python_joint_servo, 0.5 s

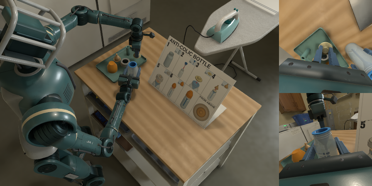R joints 27 1 -60 75 -2 1 -154, 490 202 94, 55 83 0, 83 -55 0, 60. L joints 78 44 -87 73 83 -82 3, 551 309 92, 0 1 -100, -44 -90 -1, 20. Torso joints 435. Base. Camera 189 -755 1185, 20 57 -80, 94 -34 0
right.servo_j([0.477, 0.014, -1.041, 1.304, -0.040, 0.022, -2.686])
right.gripper.move(0.060)
left.servo_j([1.365, 0.776, -1.524, 1.274, 1.445, -1.439, 0.046])
left.gripper.move(0.020)
torso.move(0.435)
base.move(0.000, 0.000, 0.000)

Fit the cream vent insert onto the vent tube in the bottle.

right.servo_j([0.477, 0.014, -1.041, 1.307, -0.040, 0.020, -2.685])
right.gripper.move(0.050)
left.servo_j([1.513, 0.771, -1.500, 1.592, 1.531, -1.606, 0.525])
left.gripper.move(0.010)
